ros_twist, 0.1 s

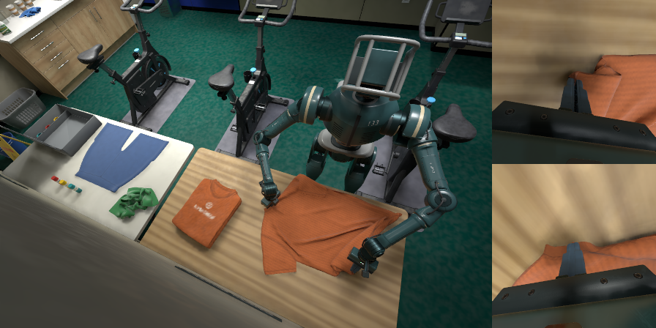R 437 -285 814, 0 -1 -100, -94 34 0, 0. L 610 194 847, 34 -7 -94, -22 -98 0, 2. Base. Camera 881 -66 2079, -43 -31 -85, -41 90 -13

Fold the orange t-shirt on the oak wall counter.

right_twist: {linear: {x: 0.001, y: 0.000, z: 0.004}, angular: {x: 0.00, y: 0.00, z: 0.00}}
right_gripper: {position: 0.001}
left_twist: {linear: {x: 0.044, y: 0.078, z: 0.017}, angular: {x: 0.00, y: -0.13, z: 0.15}}
left_gripper: {position: 0.004}
cmd_vel: {linear: {x: 0.000, y: 0.000}, angular: {z: 0.00}}
